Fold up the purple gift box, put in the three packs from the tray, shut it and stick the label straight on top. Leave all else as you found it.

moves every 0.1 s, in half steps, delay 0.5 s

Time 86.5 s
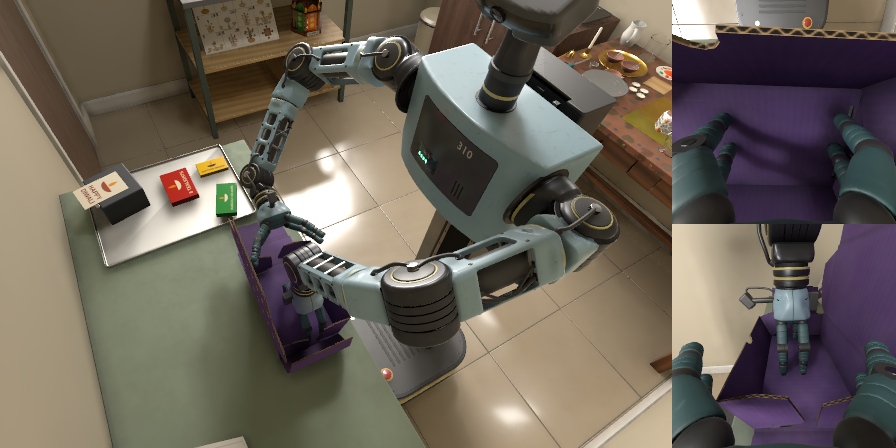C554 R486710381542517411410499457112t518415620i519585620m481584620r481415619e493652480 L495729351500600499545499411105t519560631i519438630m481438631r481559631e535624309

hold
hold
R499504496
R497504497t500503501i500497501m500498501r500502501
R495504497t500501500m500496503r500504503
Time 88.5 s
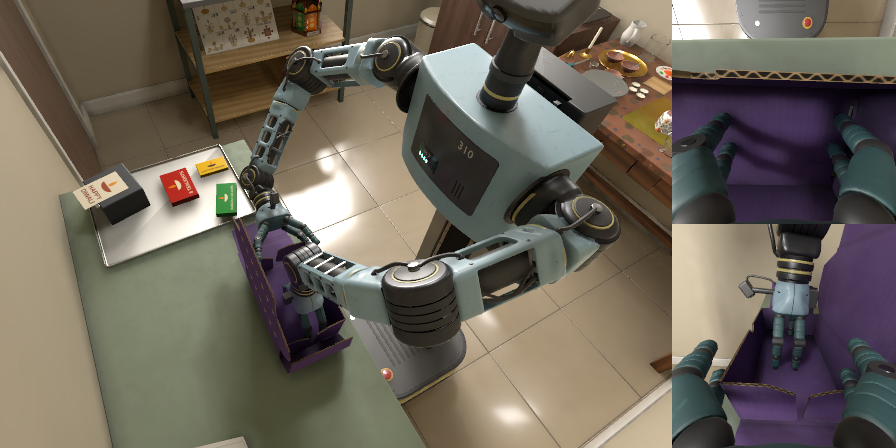C554 R484712381540517410410488458112t518426625i519572627m481571627r481429627e493653480 L495729351500600499545499411105t519560631i519438630m481438631r481559631e535624309

R491504498t500504502i500495502m500495502r500506503
Rt500507504i500492504m500491504r500510504 L510510497t500498501i500506502m500505502r500496501
R496506499t500502502i500501501m500504499r500499500 L510468497t500494501i500511503m500510503r500490501
R498506499m500506498 L510418497t500493501i500512503m500511503r500489501
Rm500508497r500496499 L504372499i500510502m500510502
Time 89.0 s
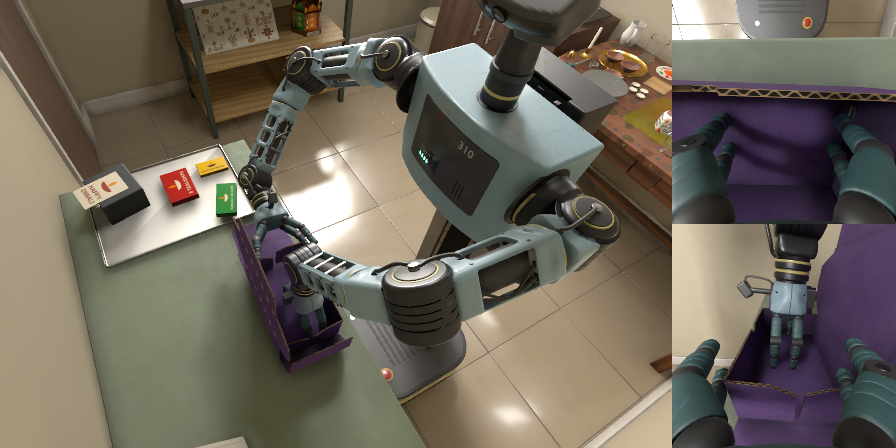C554 R483712381540517410410488458112t518427626i519570628m481567629r481431628e493653479 L495729351500600499545499411105t518559631i519438630m481438631r481559631e535624309

Rm500507498 L504352499502500499500t500496500i500507500m500507500r500494500
Rm500505498r500499500 L511354485509500504500t500499499i500499498m500498498r500500499
L519364464520502507500t500491499i500506498m500505498r500492499e579424422
Rr500501501 L537394426533502514500t500491499i500508499m500507498r500492499
Rr500502501 L553426395540502518500t500489499i500510499m500509499r500490499
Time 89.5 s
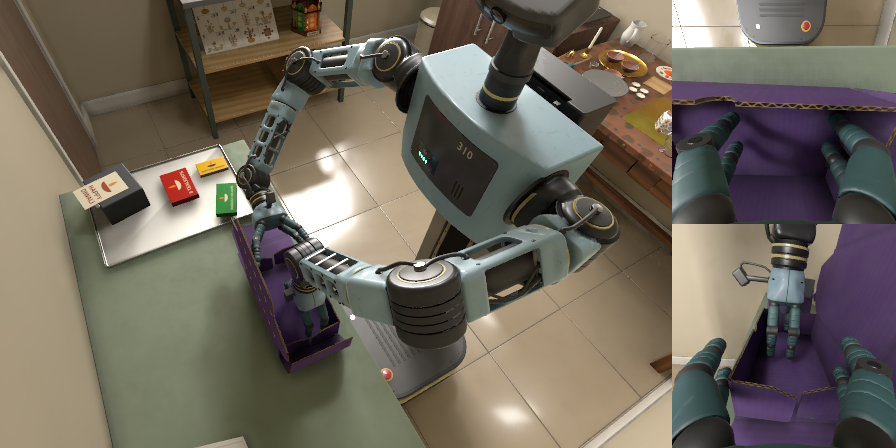C554 R481712381540517410410487458112t518432630i519567630m481566631r481432629e493653479 L497721351500600499546499411090t518554632i519447633m481446633r481550632e536620307

Rm500499500 L551460402536502518500t500488500i500511500m500511500r500489500
Rm500499501r500503502 L532482440t500488500i500512500m500512500r500488500
Rm500498501r500504502 L513494478t500488500i500512500m500512500r500488500
Rm500497502 Lt500488500i500512500m500512500r500489500
Rm500496502r500504502 Lt500495500i500511500m500512500r500494500
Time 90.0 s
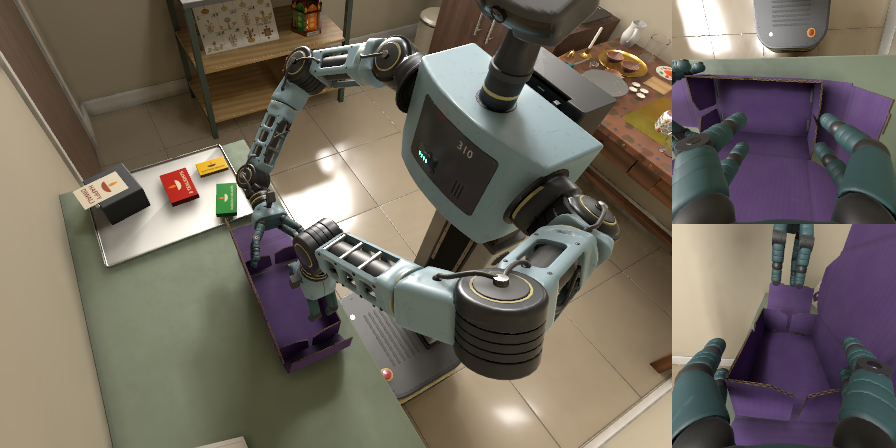C554 R481711381540517410410487458112t518432630i519568630m481571628r481429629e493653479 L500693344494599512545513411072t518544631i519455631m481454631r481542631e549603293

Rr500504501 Lt500495500i500505500m500505500r500495500
Rm500497501r500504501 Li500504500m500506500
R501500498500500500500 Lt500497500i500504499m500504499r500495499
Lt500494498i500510497m500510497r500490497
R500500500m500498501 Lt500494498
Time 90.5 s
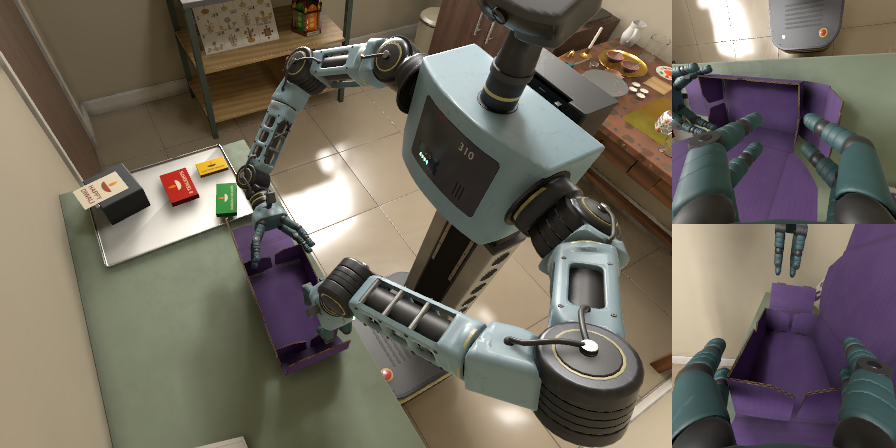C554 R481711381540517410410487458112t518432630i519568630m481571629r481430630e493653479 L505689334488596524543527414038t518526631i519472631m481470631r481526631e568604279

Lt500495499i500507498m500507498
Lt500498500
L506500492502500501500t500505501i500493502m500494502r500508502
R501504502503500495500 L528504435523502510500t500506501e588530458
R501508504504500493500 L556508367547502523500t500505501i500493502m500494502
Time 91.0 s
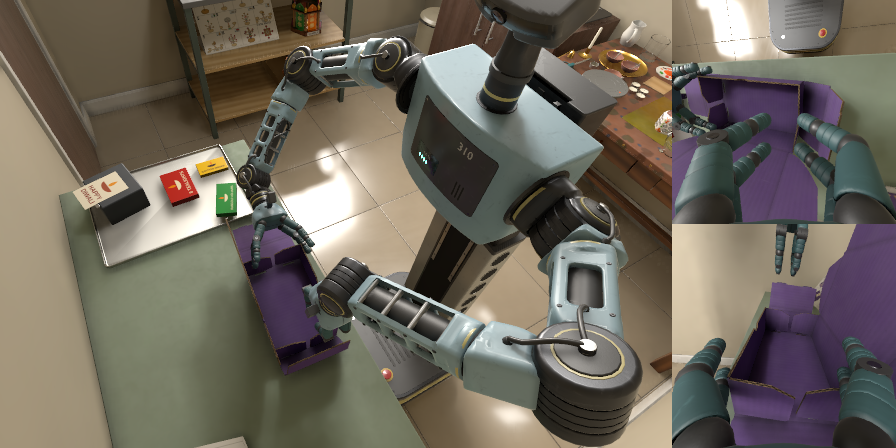C554 R481711381540517410410486458112t518432630i519568630m481569630r481432630e493653479 L505689334488596524543527414026t518521631i519479630m481478631r481520631e568604279

R503510503504500491500m500497501 L567532336562502531500t500502501
L553572356558502532500
L524610409546502525500
Rr500501500 L496634468531502517500
L486616504517500510500
